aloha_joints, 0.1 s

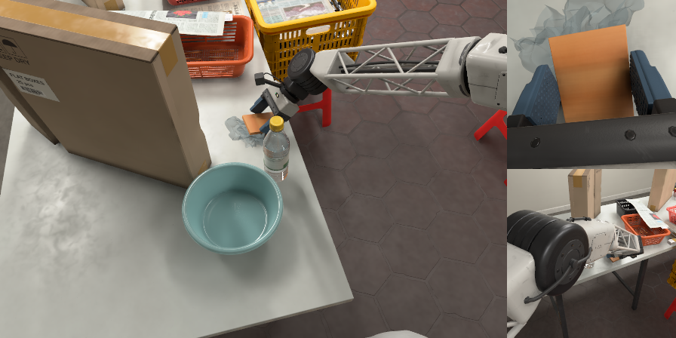R joints 17 43 30 50 61 52 76, 1176 -222 787, 48 57 -66, 76 -65 -1, 69. Camera 831 367 1597, 30 -45 -84, -87 -49 -4
[0.300, 0.757, 0.524, 0.880, 1.056, 0.915, 1.330, 0.73]

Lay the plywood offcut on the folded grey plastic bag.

[0.285, 0.758, 0.484, 0.886, 0.928, 0.908, 1.434, 0.62]
